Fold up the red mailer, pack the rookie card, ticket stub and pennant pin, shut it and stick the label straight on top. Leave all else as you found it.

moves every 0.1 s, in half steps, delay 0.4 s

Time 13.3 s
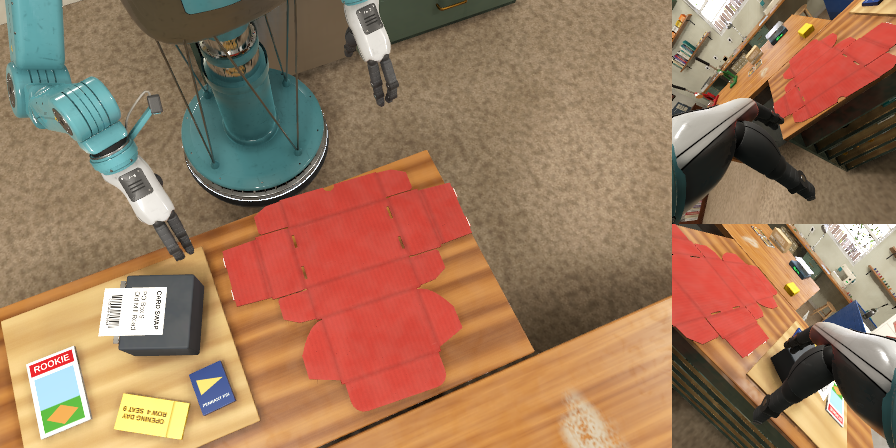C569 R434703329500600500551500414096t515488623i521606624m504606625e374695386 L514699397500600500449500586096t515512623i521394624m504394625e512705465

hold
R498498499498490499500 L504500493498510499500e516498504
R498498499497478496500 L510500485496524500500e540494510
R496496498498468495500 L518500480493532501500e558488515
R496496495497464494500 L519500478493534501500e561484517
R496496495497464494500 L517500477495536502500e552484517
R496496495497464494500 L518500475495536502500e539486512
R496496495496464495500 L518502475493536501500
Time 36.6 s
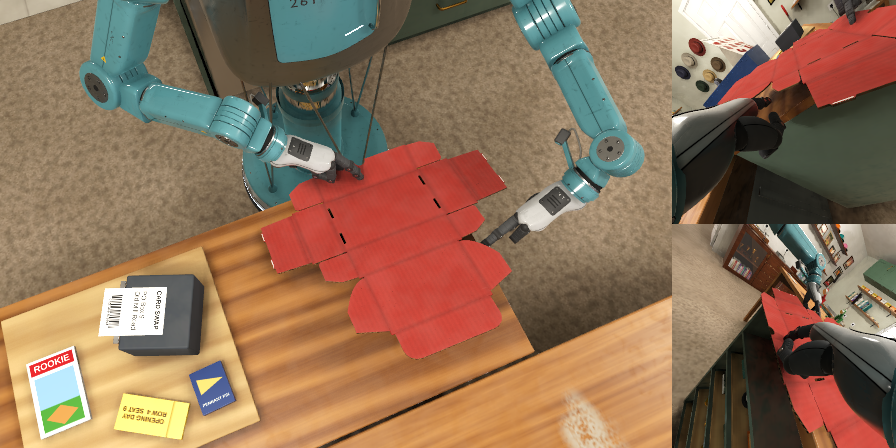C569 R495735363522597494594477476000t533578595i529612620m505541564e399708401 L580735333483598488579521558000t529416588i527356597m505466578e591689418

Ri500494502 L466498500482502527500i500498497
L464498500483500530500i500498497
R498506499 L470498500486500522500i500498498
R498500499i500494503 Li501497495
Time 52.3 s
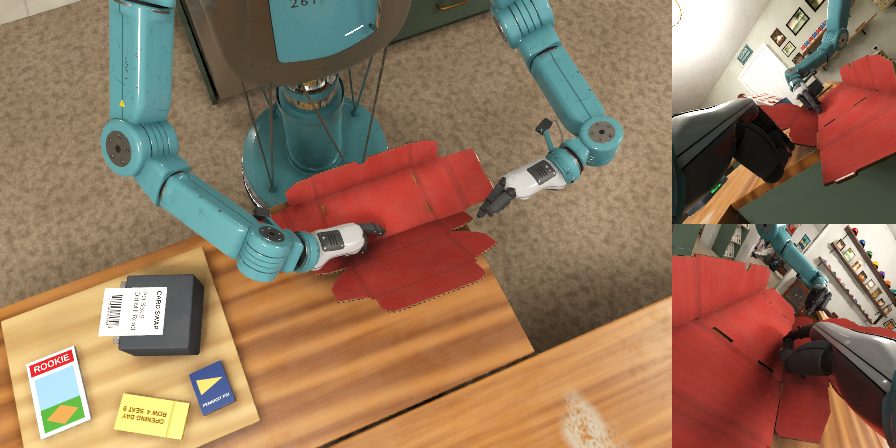C569 R507735326521597507593478529000t533578595i529610621m506540564e421694358 L565727339445577467566564540000t521456580i517452625m506457574e585700426

L465476526505494493500i499492503
Ri498486503 L461476526506492489500i498489504
Ri498487503 L456480520509490488500i498490503
Ri497488503 L459480515509490488500i499494502
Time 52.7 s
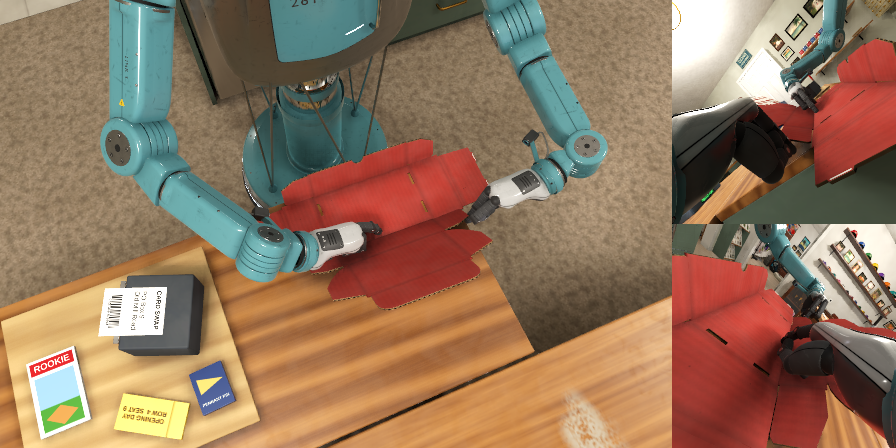C569 R507734327522597507592477530000t533578595i531605623m506540564e421693358 L560727340445577467566564539000t521457580i519460621m506457574e583702428

L456484510509490488500i499495501
Ri497489503 L451494501509490486500
Ri497489503 L449502494509490486500i499497501
Ri497490503 L454510486509490488500i499496501
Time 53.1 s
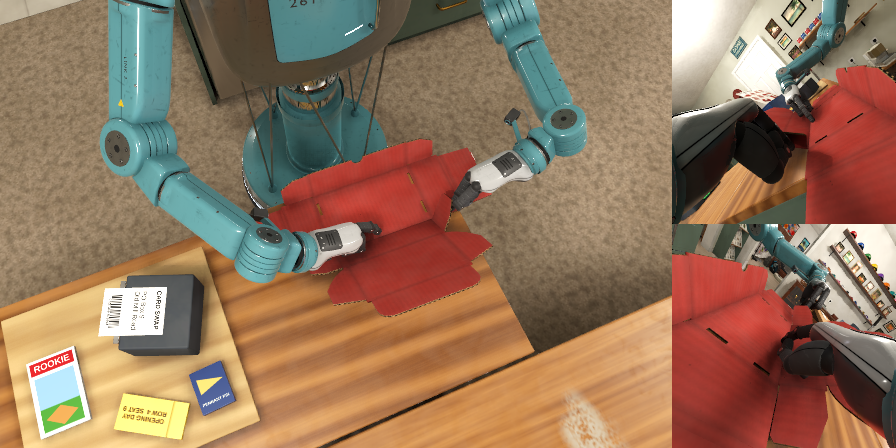C569 R507734327522597507592477530000t533578595i531606622m506540564e421693358 L551722344454583469568556547000t521456580i517451625m506457574e584705437

Ri497490503 L461516479508492490500
Ri497491503 L471520475506496494500
Ri497492503 L484518479
L506498500497504503500
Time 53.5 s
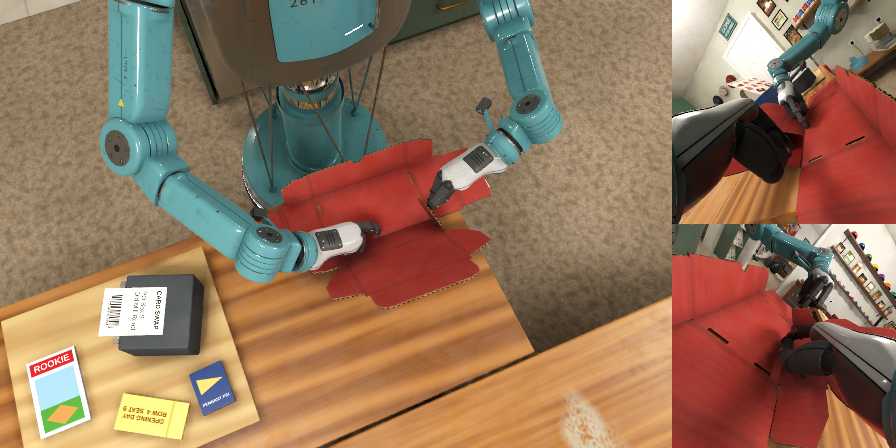C569 R507734327522597507592477531000t533578595i530606622m506540564e421693358 L542722343464589471570546555000t521456580i517451625m506457574e582706437

Ri497492503 L528480529494508506500
L536484560495512507500
L535500579498516506500i500498501
Ri497492502 L554504575499518504500i500499500
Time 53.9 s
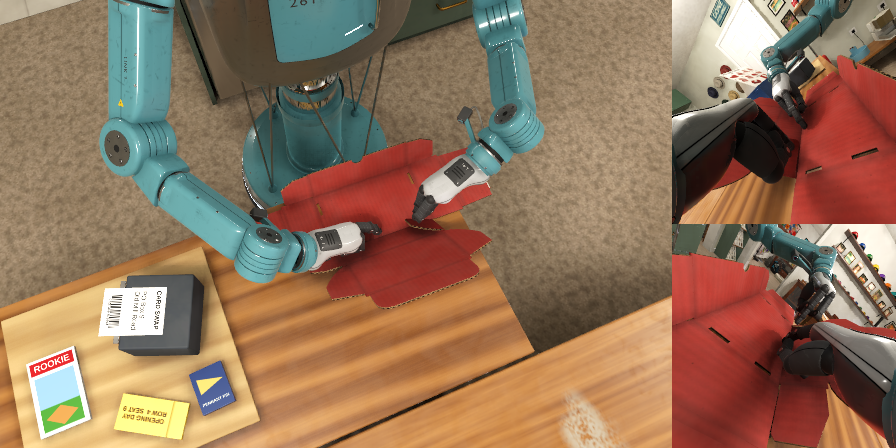C569 R506734327522597507592477531000t533578595i529608622m506540564e421693358 L538724341466590473570543557000t521456580i517451625m506457574e580706434

L572502566499518504500i500501500
Ri498493502 L572498571500518506500
L556500580500518506500i500502500
L520510581498518506500
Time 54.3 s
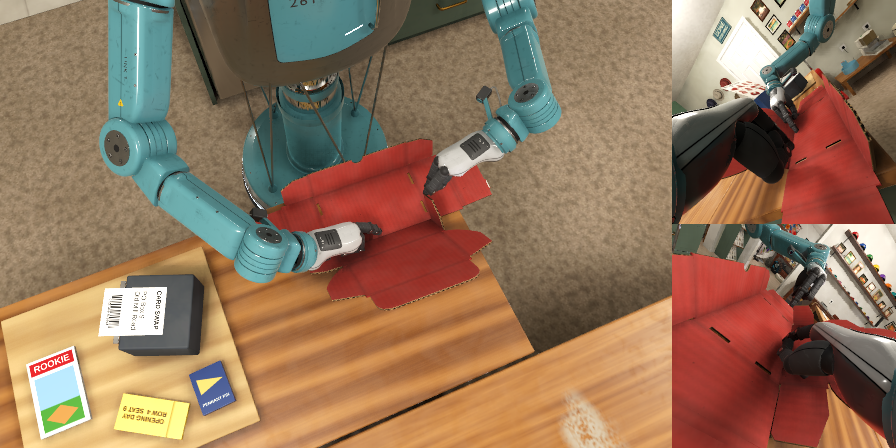C569 R506734327522597507592477531000t533578595i528608622m506540564e421693358 L546722355461588474574547548000t521456580i517450625m506457574e587705446

L482520574499518504500
Ri498493502 L456528552499518504500
L446528525499516504500
Ri498494502 L459516496501510504500
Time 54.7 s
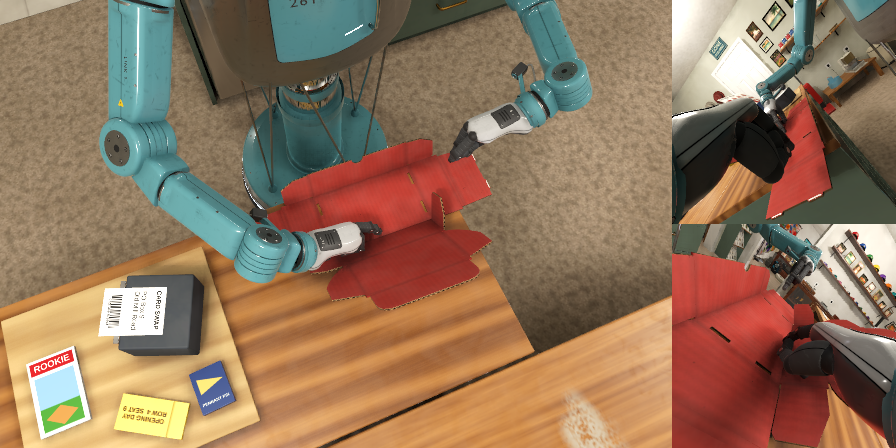C569 R506734327522597507592477531000t533578595i528609622m506540564e421693358 L556722372455586477577551538000t521456580i517453624m506457574e592702458

Ri498493503 L478498473
L497486456506504500500
Rm499500500 L506482449513506498500i500498501
Ri498493503 L499482444518506498500
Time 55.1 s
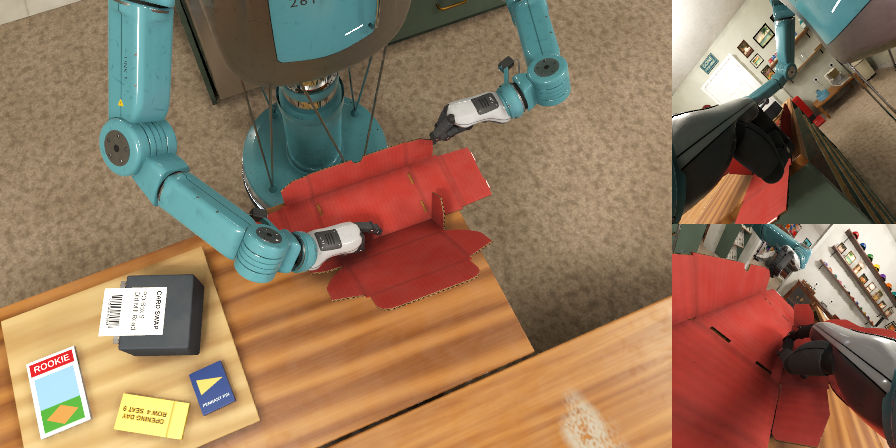C569 R506735327522597507592477531000t533578595i528609621m506540564e421693358 L546727378450585481580553529000t521456580i517454624m506457574e589705461

Rm499500499 L486488444520508497500i500497501
L473496450521510495500
Ri499493502m501500500 L465502456522512493500i499498501
Ri499494502 L461506467522512493500
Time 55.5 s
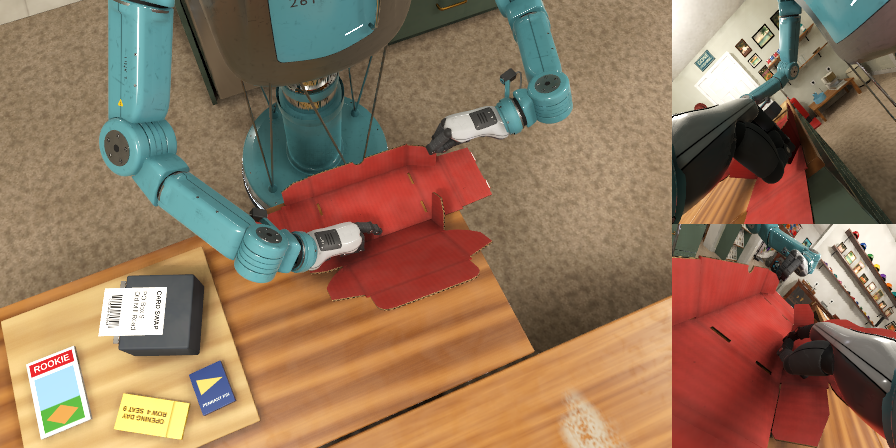C569 R506734327522597507592477531000t533578595i528609622m505540564e421693358 L545723369450586490581550530000t521456580i518453624m506457574e589704447

L459510477520510492500
L460514488517510493500
L461516497517512493500
L467516503515510493500i499497501
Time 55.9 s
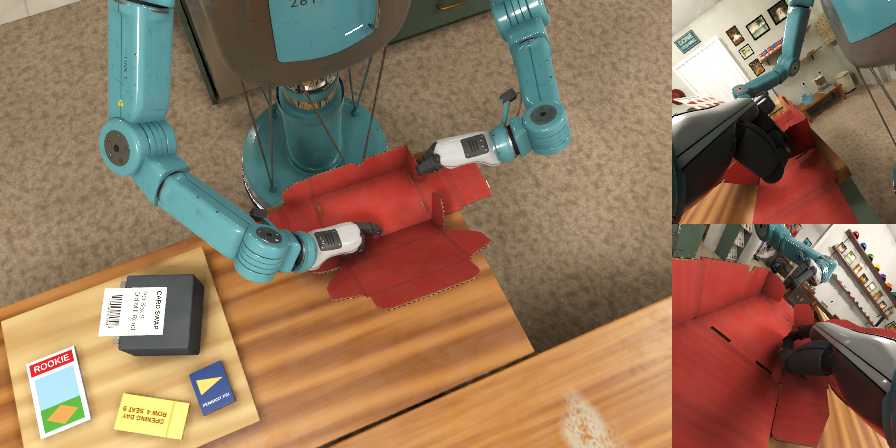C569 R506735327522597507592477531000t533578595i529610621m506540564e421693358 L539723361453588508585542531000t521456580i517453624m506457574e586701430

Rm499500500 L479512505508506495500
L511496498493496502500
L543482488480486508500
L565482479488476509500
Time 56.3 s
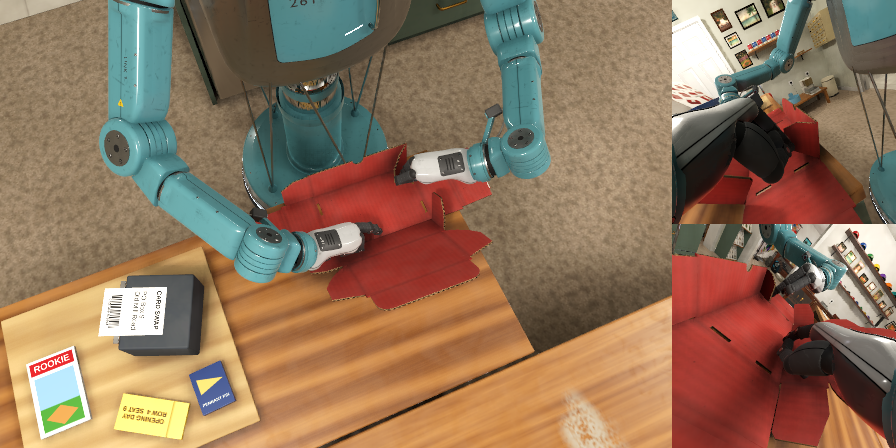C569 R506735327522597507592477531000t533578595i529610621m506540564e421693358 L530726360460588524590533528000t521456580i517452625m506457574e582699422

L569486474502470507500
L570484483511468506500i500501500
Rm501500500 L571480498513468505500
L574476512513468505500
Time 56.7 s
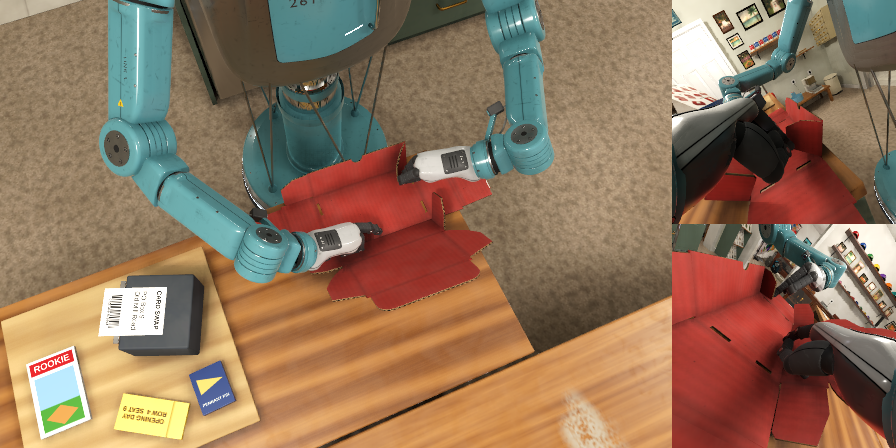C569 R506735327522597507592477531000t533578595i529610621m505540564e421693358 L539723357454588512585539536000t521456580i517451625m506457574e585700426

L574472520513468505500i500501500
L573476526513468505500
L573482526513466505500
L572486524515466505500
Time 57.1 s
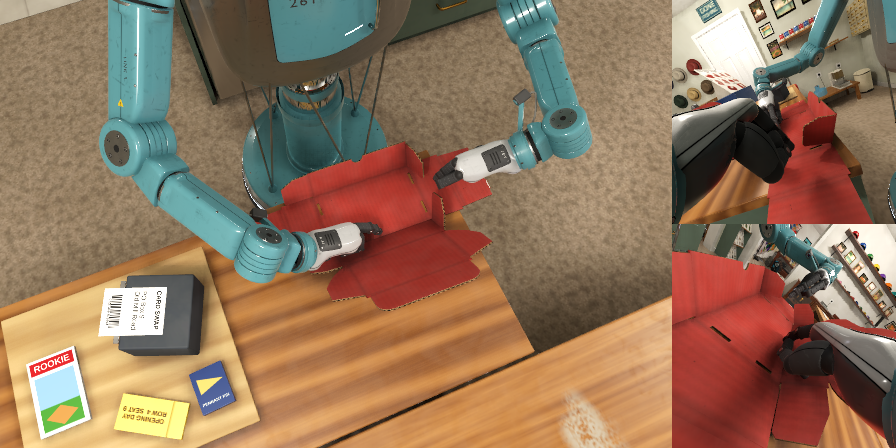C569 R506735327522597507592477531000t533578595i529610621m506540564e421693358 L554718358449585508572538558000t521456580i517452625m506457574e591698433

L569490521515468505500
L562494518513470505500
L550496516511472504500
Rm500499500 L531498509
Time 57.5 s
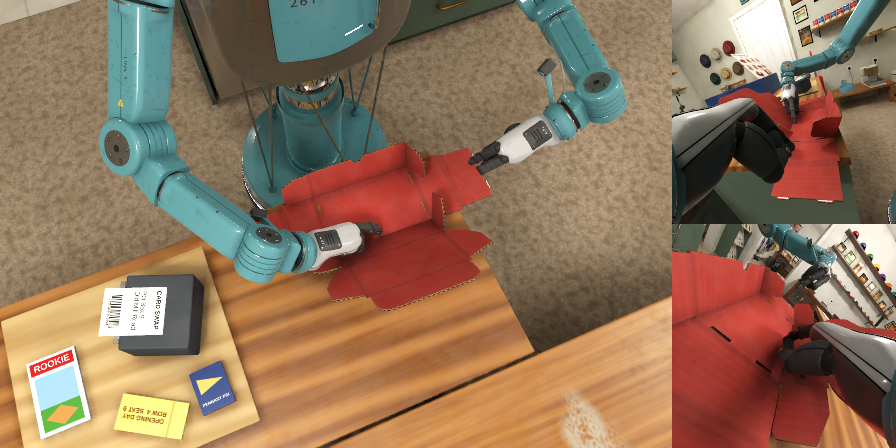C569 R506735327522597507592477531000t533578595i529610621m506540564e421693358 L568714364444583503554533577000t521456580i517453624m506457574e598697446

L512500502502494501500
hold
Rm499500499
hold
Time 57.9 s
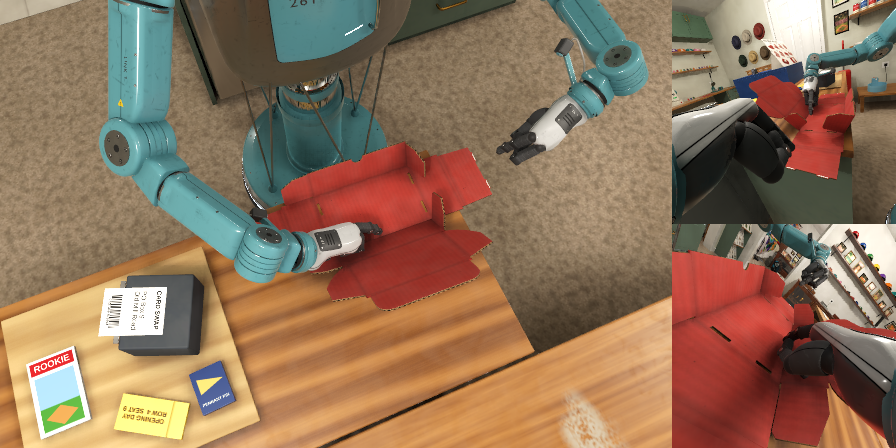C569 R506735327522597507592477531000t533578595i529610621m506540564e421693358 L576713367442581499541530586000t521456580i517453624m506457574e601695454

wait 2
L501504496
hold
L503504497
Rm501501501
hold
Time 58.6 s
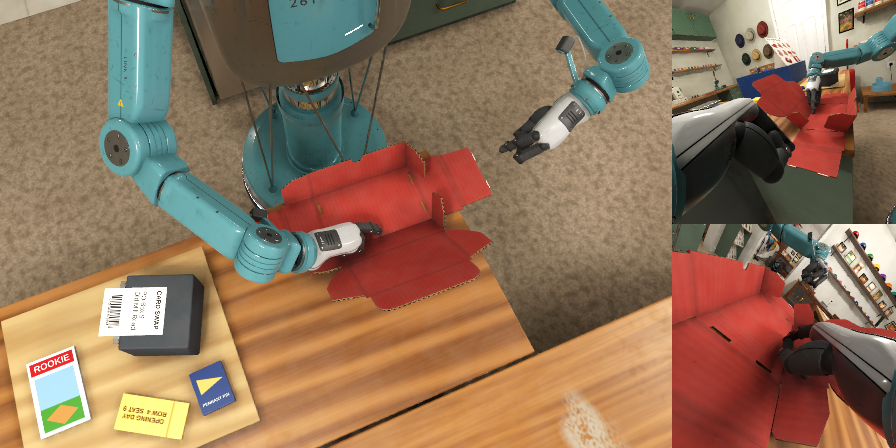C569 R506735327522597507592477531000t533578595i529610621m505540563e421693358 L576713367442582499540530587000t521456580i517453624m506457574e601695455

hold
Lt499500503i499494502m500499501
Lt497503519i497472505m500496512
Ri499493502 Lt497524538i497445499m498473535
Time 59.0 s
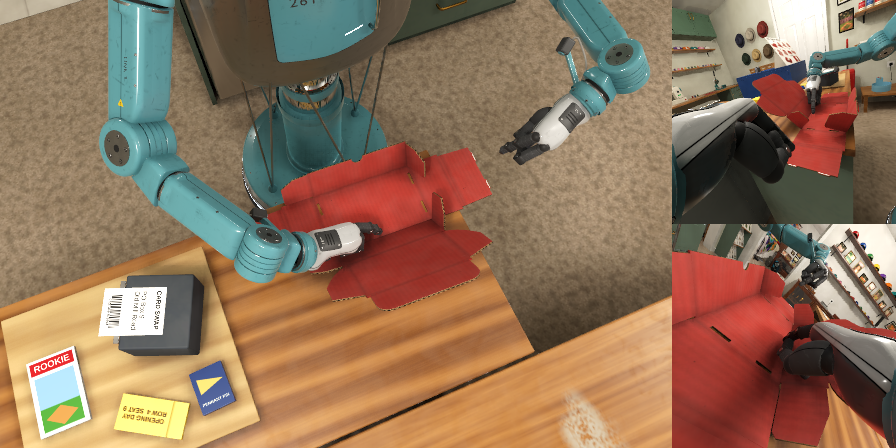C569 R506735327522597507592477531000t533578595i529610621m506541564e421693358 L577713366442582499540530587000t521456580i517453624m506457574e601695454

Lt496554537i502434488m498436538
Lt496576508i505447481m497421520
Lt498558492i505467482m499442501
Rm500499500 Lt497531485i504486489m501473493
Lt500512491i502494495m501489495
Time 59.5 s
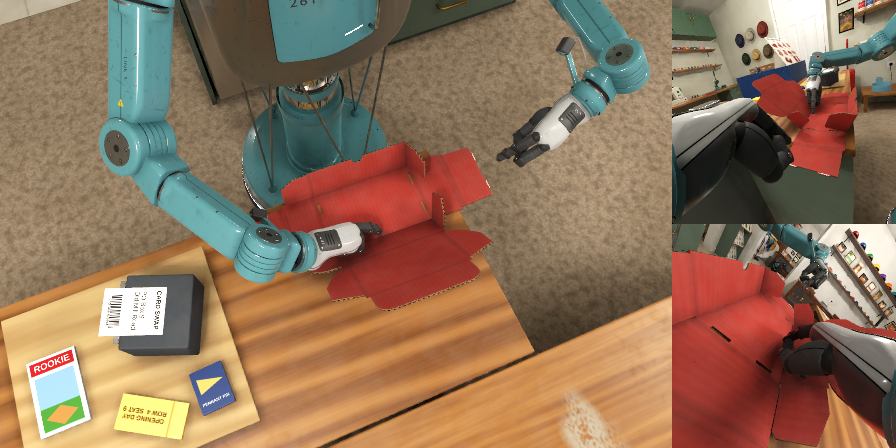C569 R506735327522597507592477531000t533578595i529610621m506541564e421693358 L577713366442582499540530587043t518476617i515403626m504432609e601695454

Ri498492503 Lt500504496
Lt502501499i502502503m500500502
Rm499500499 Lt504498504i505495497m501505506
Li505494496m501505506
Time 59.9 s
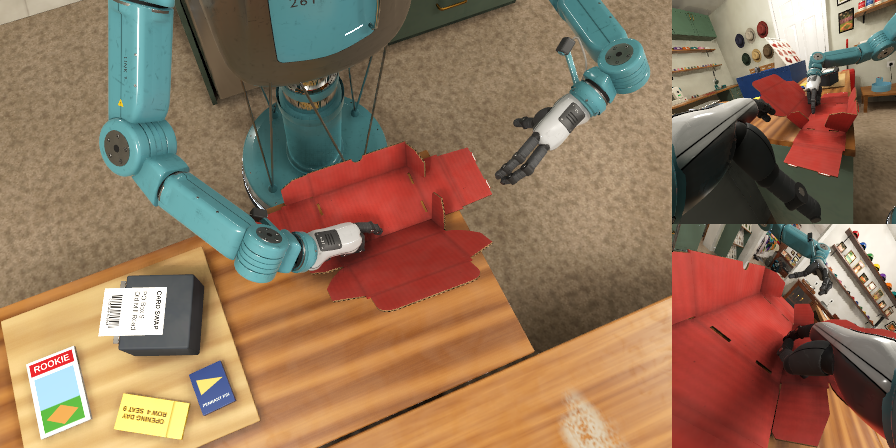C569 R506735327522597507592477531000t533578595i529610621m506540564e421693358 L577713366442582499540530587096t515533610i520372608m503375610e601695454

Lt504498504i503492494m501501504
Lt501498503m500498502
Rm501500500 Lt498498502i500496498m500496500
Li500497498m500495499
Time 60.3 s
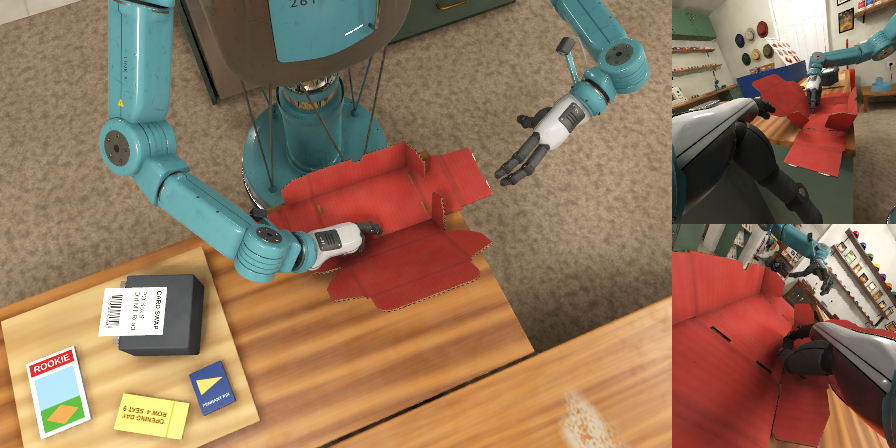C569 R506735327522597507592477531000t533578595i529610621m505540564e421693358 L577713366442582499540530587096t518534610i524369607m504374613e601695454

Li501496497m500494499
Lm500495499
Rm500501501 Lm500495499
Ri499492504 Lm500495498
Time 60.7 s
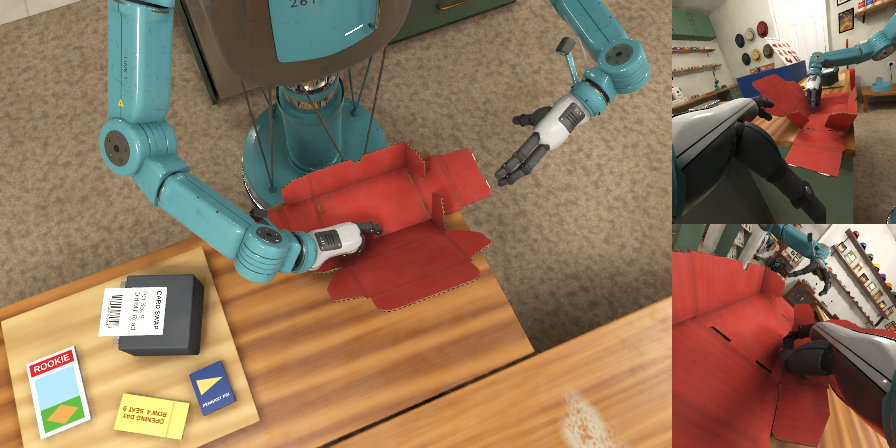C569 R506735327522597507592477531000t533578595i529610621m506540563e421693358 L577713366442582499540530587096t518531614i526361601m505370615e601695454

Lm500495498
Lm500495498
Ri499493503 Lm500495498
L496504499503498503500m500495498
L484514496510490514500m500495497
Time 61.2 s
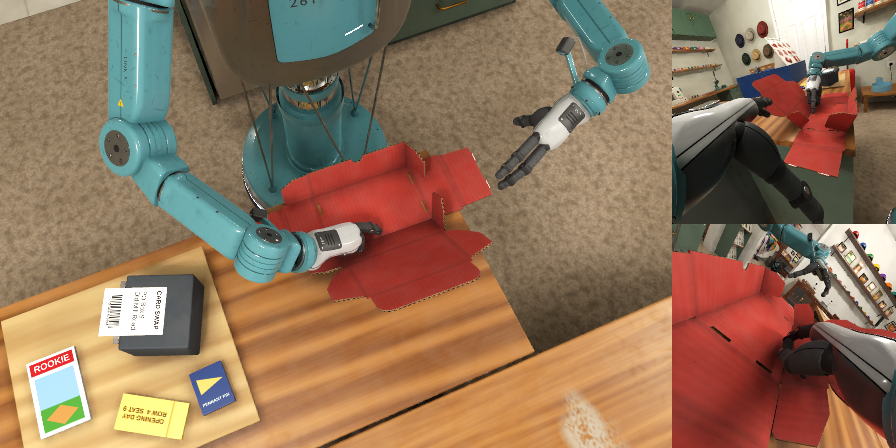C569 R506735327522597507592477531000t533578595i529610622m506541564e421693358 L577713366442582499540530587096t517531614i527358599m505362612e601695454

Ri498493502 L472522494515484523500m500495496
L469526493518480526500m500495496
Ri498494502 L467524490518478526500m500496496
Ri499494502m500499499 L467524490518478528500m500497498
L468522488518480528500
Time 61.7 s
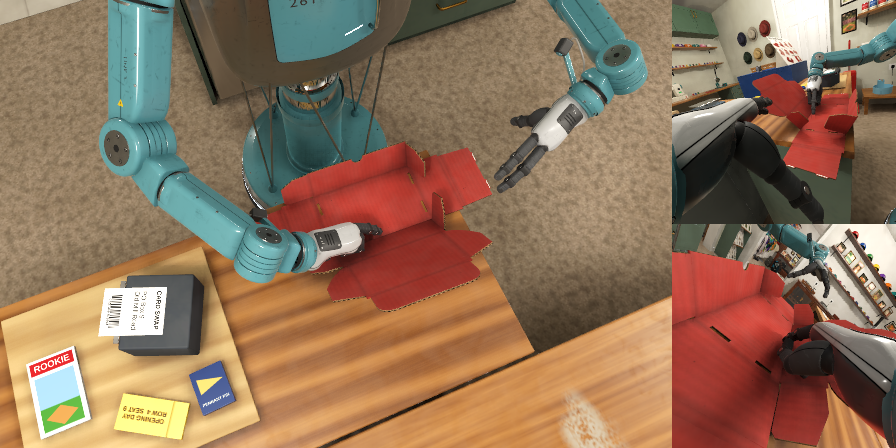C569 R506734326522597507592477531000t533578595i529610622m506541564e421693358 L574714366437578499534528590096t517531614i527358599m505355609e599697455

L467522486518480528500
Ri499493502 L467520486520478526500
Ri498493502 L467520486520478526500
Rm499500500 L467518484518478526500
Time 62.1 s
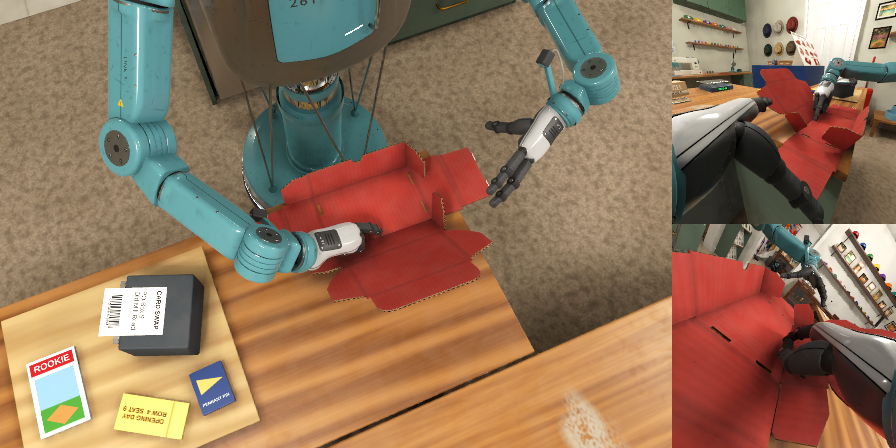C569 R506735327522597507592477531000t533578595i529610622m506540564e421693358 L566719364423564498515521597096t517531614i527358599m504349605e594701457

L468518482516480525500
L473518482515482523500
Ri499492502 L481522482
Rm501500500 L486526484
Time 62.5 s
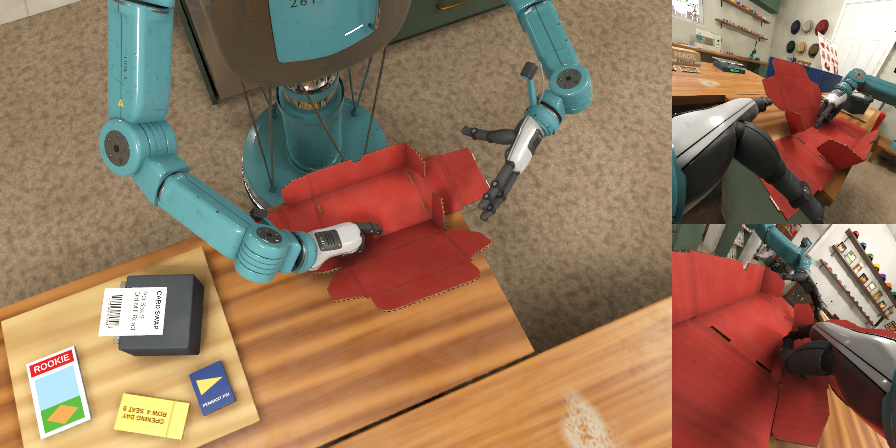C569 R506735327522597507592477531000t533578595i529610621m506540564e421693358 L559722361413548493497509600096t517531614i527358599m504349605e588705459

L492524487500500500500
Ri499493503 L488520485
L475514480
Rm500501501 L458512474
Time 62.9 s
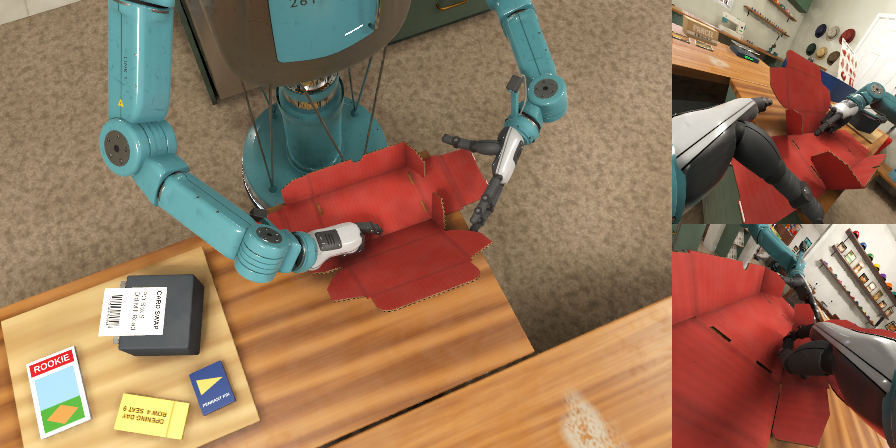C569 R506735327522597507592477531000t533578595i529610621m505540564e421693358 L553725358408538487486500599096t517531614i527358599m504349605e583708458

Ri498491503 L444506473500502500500
Ri498491504 L439502480
Ri498490504 L457500501500500500500
L475502521500496500500
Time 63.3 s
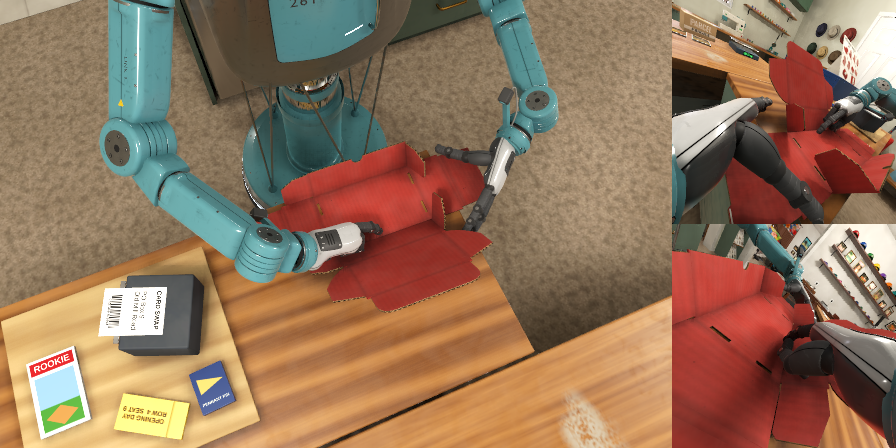C569 R506735327521597507592477531000t533578595i529610621m506540564e421693358 L549729354408538488487500599096t517531614i527358599m504349605e580710454

Ri499491503 L478502530i502501500
L478504530500496500500i503502502
L476504519500490500500i505505506
Ri498493502 L476504506500484500500i506512513
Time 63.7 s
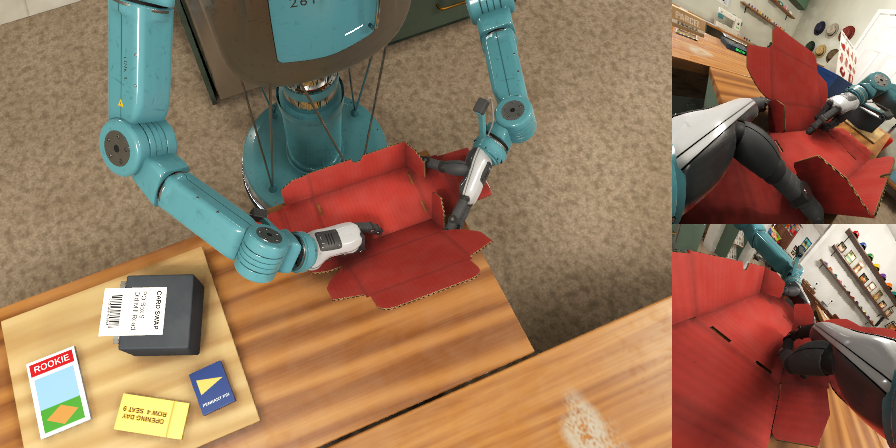C569 R506734327522597507592477531000t533578595i528609622m506541564e421693358 L540729352408537487486500599096t517531614i525355596m504349605e576711455

Ri498494502m500499500 L475504499500482500500i506512513
L477502500500486500500i506512513
Ri497495502m500499499 L481502500501494498500i504511511
Rm500500499 L485504499501500498500t503498502i501508509
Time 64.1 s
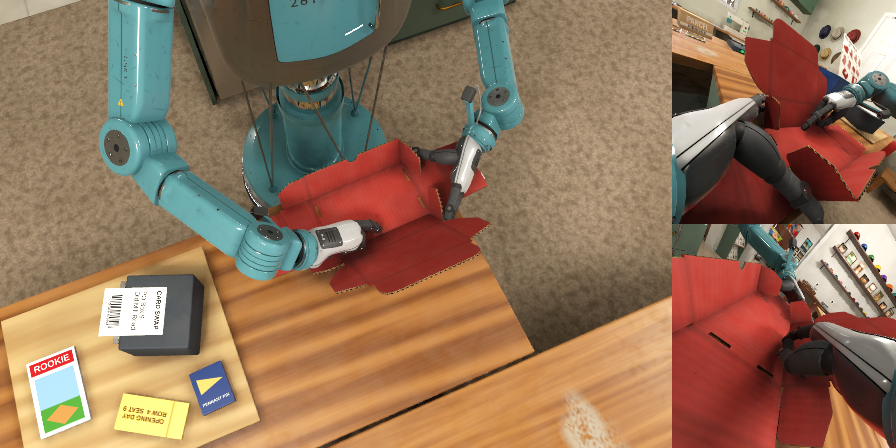C569 R507734327522597506592477532000t533578595i530608622m505541564e421693358 L536729356409537480478500598096t517531614i526352590m504349605e573713462

Ri497496502 Li498506508
Ri496497502 Li496504506
Lt504497501i494506507
Ri496497501m501500499 Lt504497501i494509510
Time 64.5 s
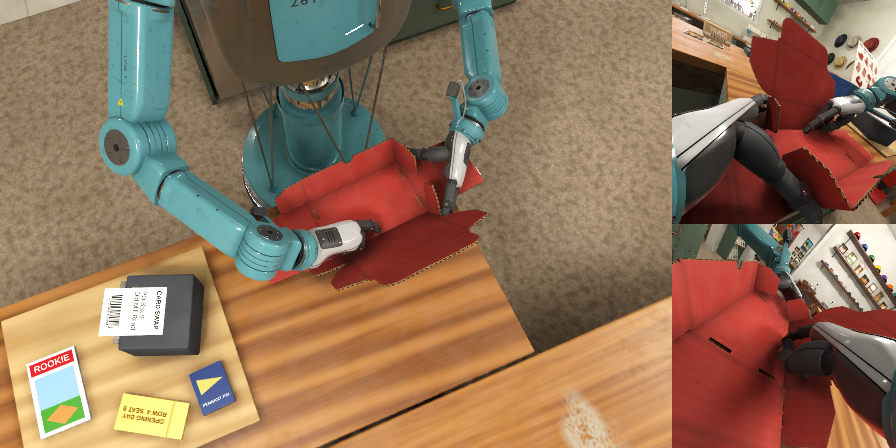C569 R507734327522597506592477532000t533578595i530607622m505540564e421693358 L535729355412537470468500595096t516533613i530357597m504349605e570714464

Ri497497501 L488504498
R500530500498504512500i497497501 Lt490497501i506500500
R496530505498516512500i497498501 L493504502502504501500t493499501i513496495
R493530514498532512500 L497506503502506501500
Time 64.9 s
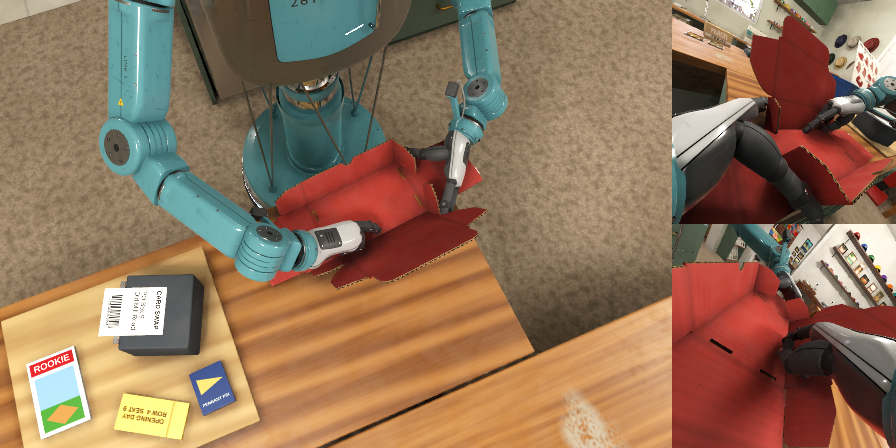C569 R506734327522597507592477532000t533578595i529608622m505540564e421693358 L534729355412537470468501595096t517532613i524357598m504349605e570714464

R493528519498540512500 L501504503501508498500t495499500i513497494
R494528521500540513500 L506502502499508497500t498501499i509497494
R496526522500540513500 L503502503t500502499i504497494
R498526516498528512500m499500501 Lt503501500i495497495
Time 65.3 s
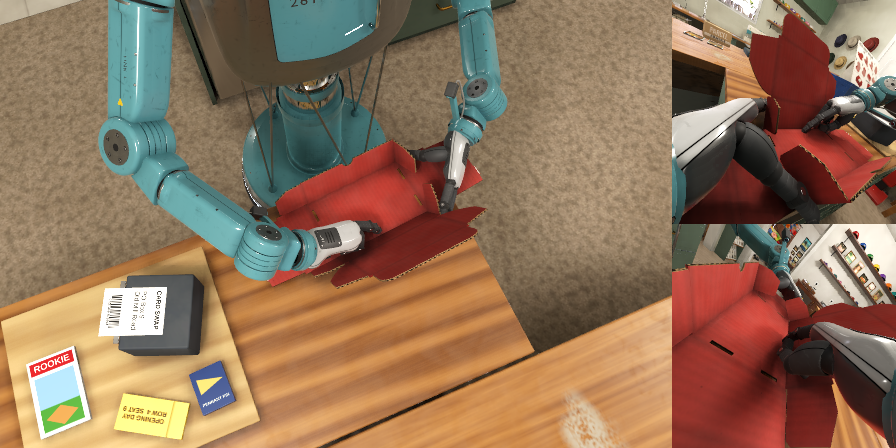C569 R506735328522597506594477526000t533578595i529610621m506540563e417695360 L534729356412537471469500595096t510529614i527355595m504349605e570713464

R499524508 Li488498498
Ri498494502 Li488500500
R501502498500500500500i498493502 L501502498500500500500i487502502
R501502498 Li498506507
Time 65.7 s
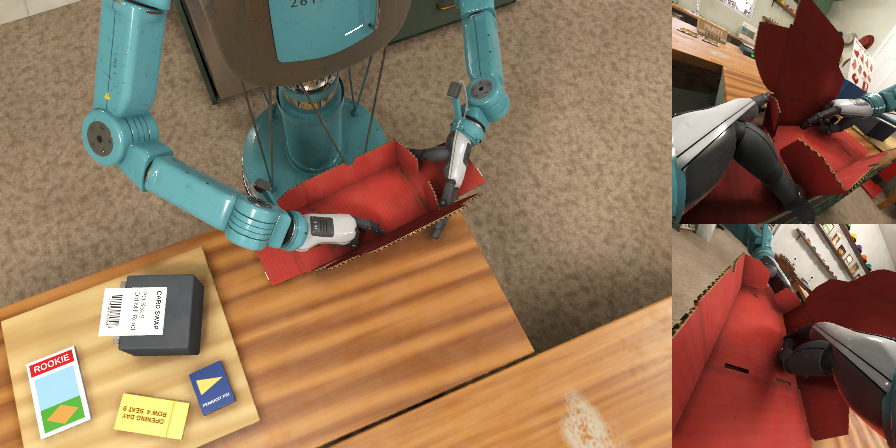C569 R504735332522597501597478500000t533578595i528612621m506540563e410697366 L534730357411537474472500596096t509529615i535352591m504349605e571713464

Ri499494502 Li504506508
R500504500 Li507505506
Li510506507
Ri500496501 Li511507507
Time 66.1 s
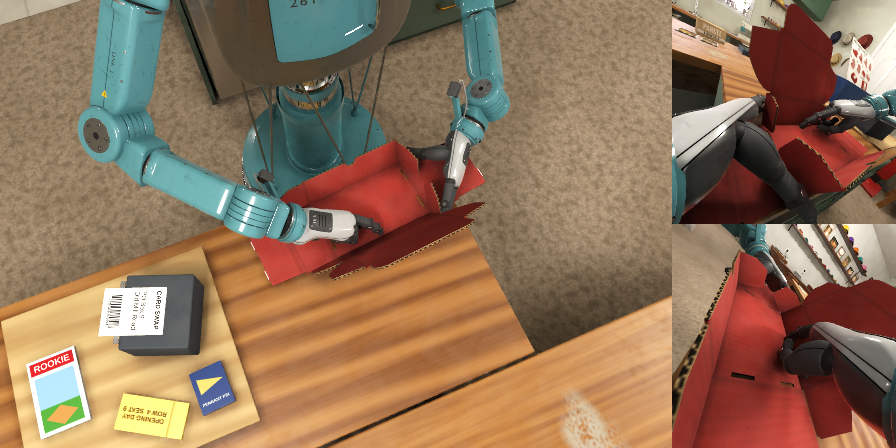C569 R505735332525597500597475499000t533578595i527609621m505540564e409697367 L534730357411537474472501596096t511529615i519353592m504349605e571713464

Ri500497501 Li511507507
Ri501497501 L498500499i507505505
Li500501501
Ri501499501 Li493497497
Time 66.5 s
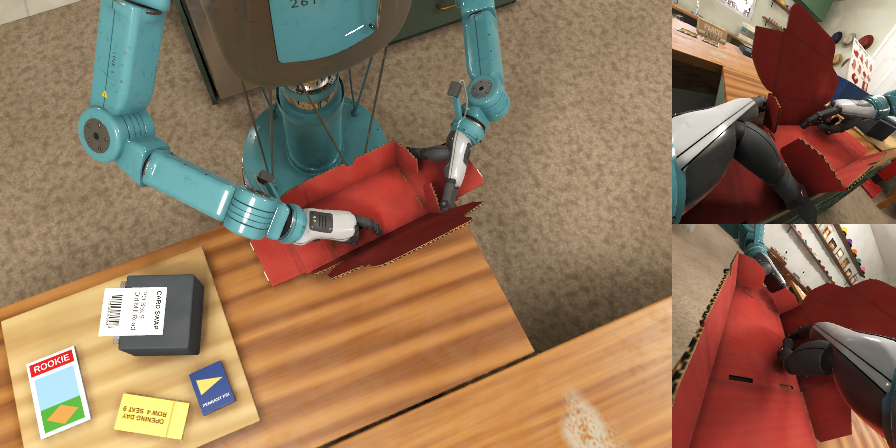C569 R505734332524597500597476499000t533578595i527608622m505540564e409697366 L534730357411537474472500596096t511529615i527359599m504349605e571713465

Li489494494
Ri501500500 Li489494494
Ri501501500 Li488495493
Ri501501500 L497500501500498500500i498496494
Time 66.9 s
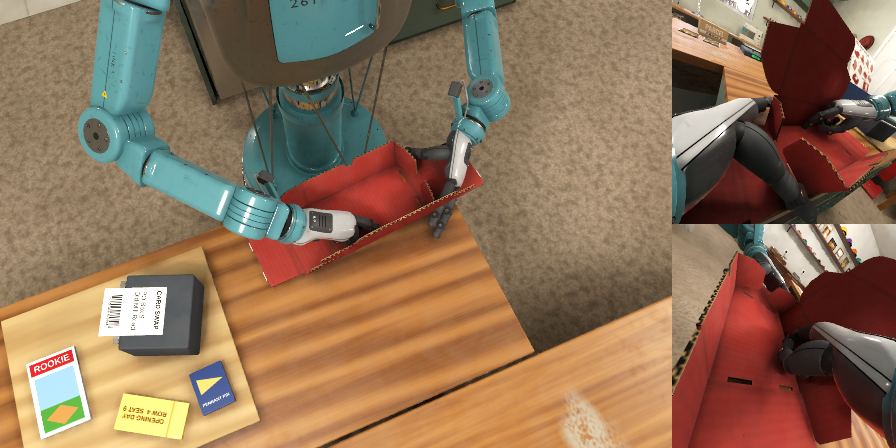C569 R505734331524597500597476499000t533578595i528606622m505540564e409697366 L535730356411537473471500596096t511529615i532362603m504349605e571713465

Ri501501500 L492498505500496500500i505501501
Ri501500500 L488498509502494501500i509503504
Ri501500500 L487498508502494501500i511507508
L484500503500492500500i511509510
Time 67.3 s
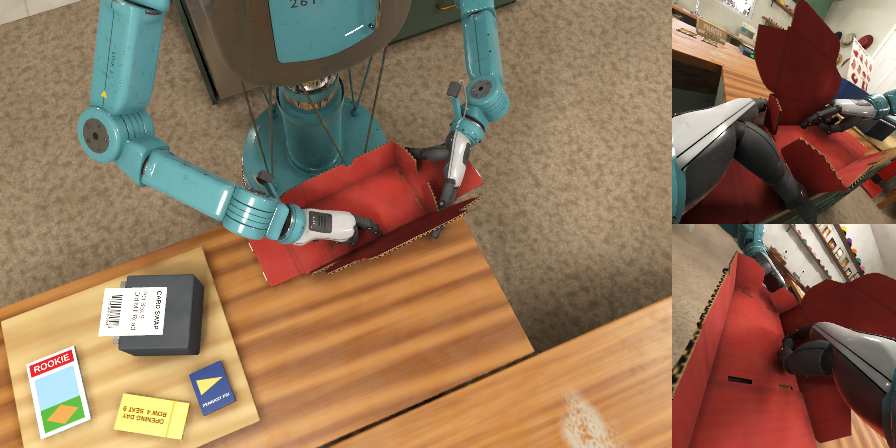C569 R505734331524597500597476498000t533578595i528608622m505540564e409697366 L534730356411537474472501596096t511529615i518356596m504349605e571713465

L482500498501490498500i511511510
L481500493501488498500i508510508
Ri500501499 L481498493498488499500i503502501
Li495496495
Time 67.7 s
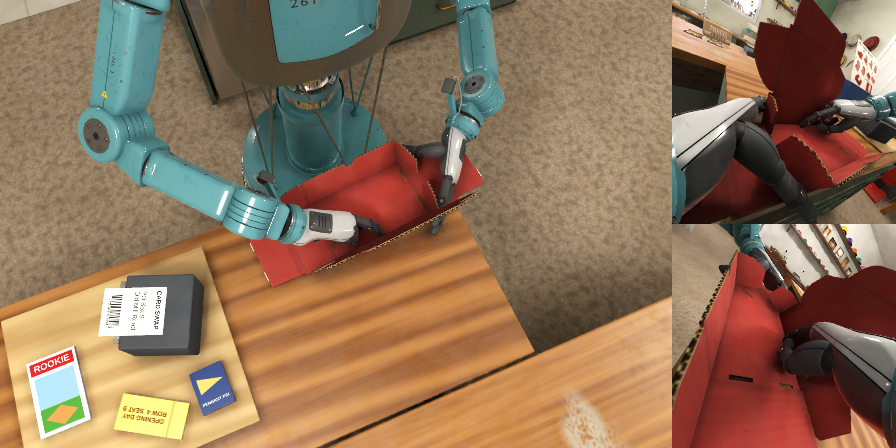C569 R505734331524597500597476498000t533578595i529609622m505540564e409697366 L532729358412537470467499594096t511529615i526358598m504349605e568714468

L492500497t502502499i489490490
Ri500501500 Lt506503498i489489487
Lt508503498i489492489
Lt508503499i496497497
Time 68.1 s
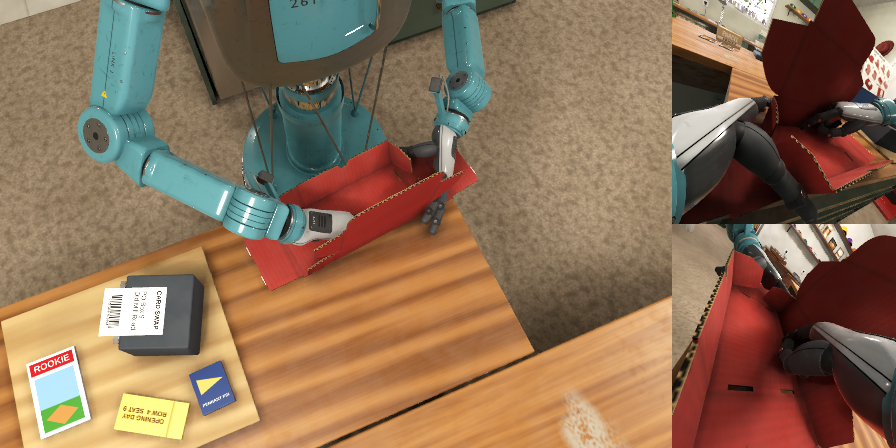C569 R505734331524597500597476499000t533578595i529609621m505540564e409697366 L529729356415537462458500591096t511529615i533364604m504349605e561715469

Lt503500500i503503505
Ri500498501 Lt500495503i507508510m500503503
R501500503 L498500499500498500500t497481509i501524521m500539518
R499496504i500498501 Li499528522m500539517
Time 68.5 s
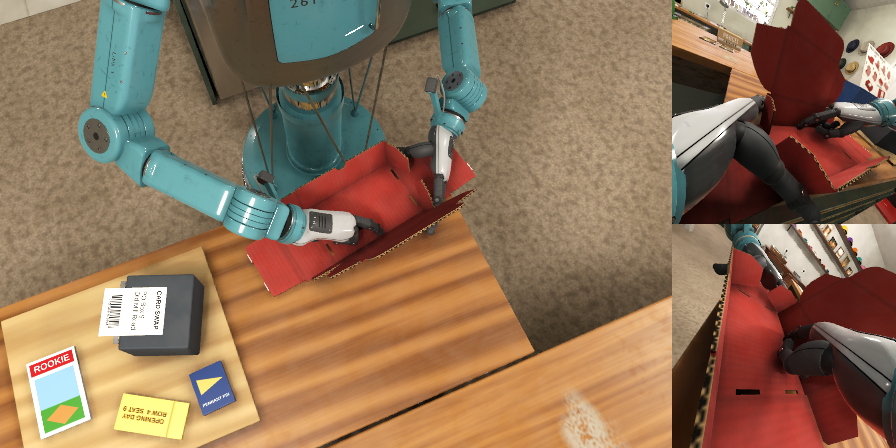C569 R505735331523597500597477498000t533578595i529611621m505540564e409697366 L529729356415537462459500591096t516532613i520353591m504349605e561715469

R499494504 Lt502488505i498528520m500529510
R499490504 L499498497501498498500t501495501i499525516m499510502
R480484508501494498500 Lt500498499i499519510m499506501
R448476515500484494500 L499498497500498500500t499501499i500512505
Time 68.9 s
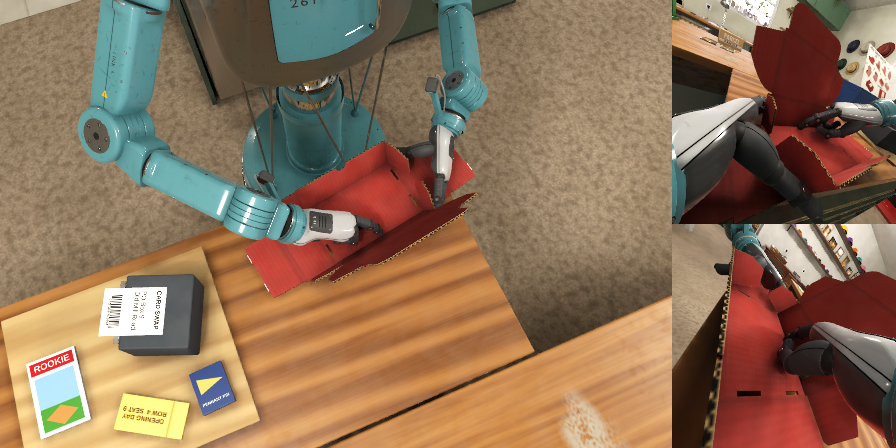C569 R505734331523597500597477498000t533578595i529610621m505540564e409697366 L529729356416537461458500591096t516524618i523366605m504370619e560715469

R431464514501476492500i500501499 L501500498498498499500t501502499i500501500m500502500
R433450503502472490500 L501498498t500502500i500494498
R445438489503472491500 L501498498500498500500t501501500i500493498m500499500
R458430474503474491500 L499498497500498500500t498500500i500496498m500498500
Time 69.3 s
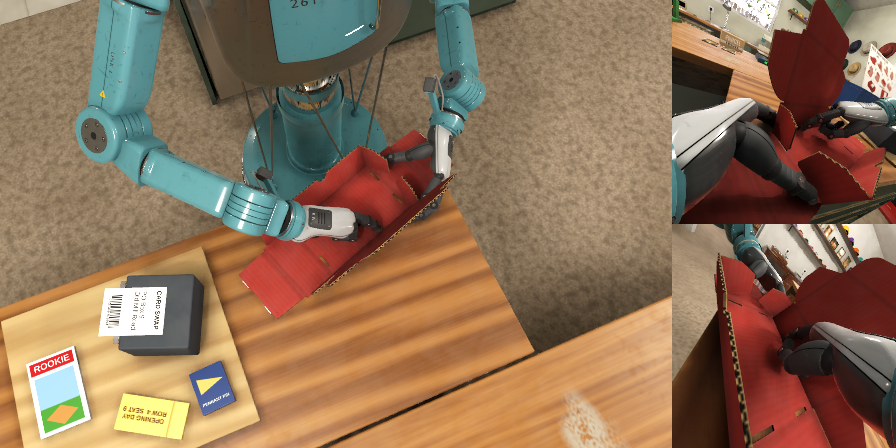C569 R502732333524597501597476502000t533578595i529609622m505540564e404695367 L529729356416538460457501590096t516516621i521395624m504389623e559716469

R475444476501480492500 L499500497498498499500
R490472488 L501498498498498499500m500499500
hold
L500498500500498500500
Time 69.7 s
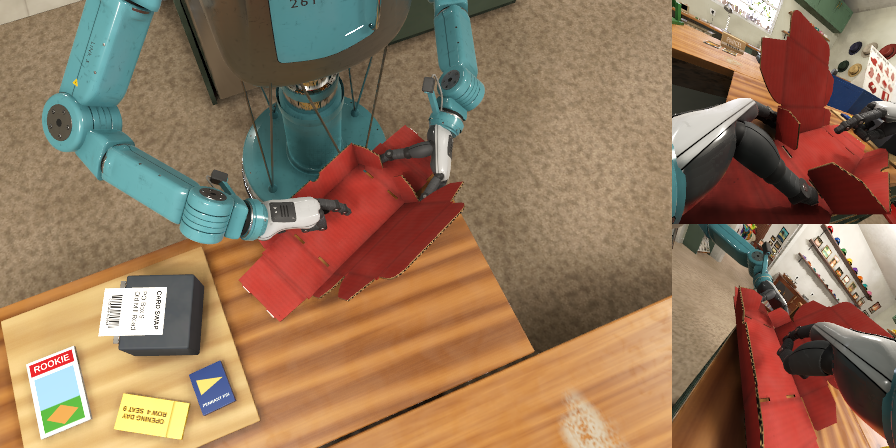C569 R489721333530595507593470519000t533578595i529610621m505540564e397688364 L529728355417538459456501590096t517517620i521390622m504390623e558716469

L499500497498496499500
L499498497
hold
hold
